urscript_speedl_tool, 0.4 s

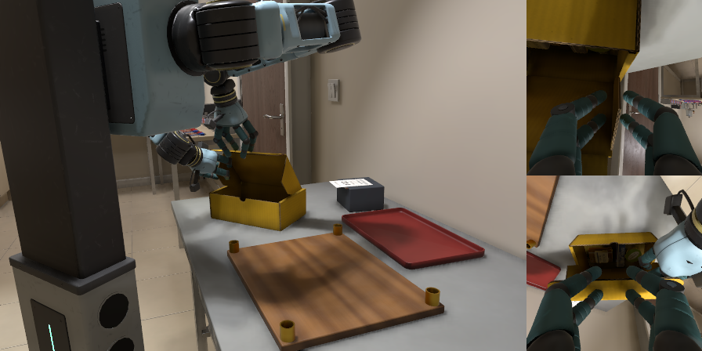R -72 185 1055, 17 95 27, -84 0 55, 32, tips 18 -24 131, 19 24 131, -19 24 131, -19 -24 131. L -133 265 1159, 45 47 76, -88 7 48, 21, tips 19 19 131, 19 -18 132, -19 -19 131, -19 16 131. Base. Camera 401, -1 24 97, 100 4 0

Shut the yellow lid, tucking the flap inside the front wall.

speedl(in_tool([0.000, 0.000, 0.000, 0.00, 0.00, 0.00]), a=5) # right
rq_move(182) # right
set_thumb([0.000, 0.000, 0.000]) # right
set_index([0.000, 0.000, 0.000]) # right
set_middle([0.000, 0.000, 0.000]) # right
set_ring([0.000, 0.000, 0.000]) # right
speedl(in_tool([0.000, 0.000, 0.000, 0.00, 0.00, 0.00]), a=5) # left
rq_move(56) # left
set_thumb([0.000, 0.046, -0.001]) # left
set_index([0.000, -0.052, 0.001]) # left
set_middle([0.000, -0.046, -0.001]) # left
set_ring([0.000, 0.051, 0.001]) # left
set_base([0.000, 0.000, 0.000])
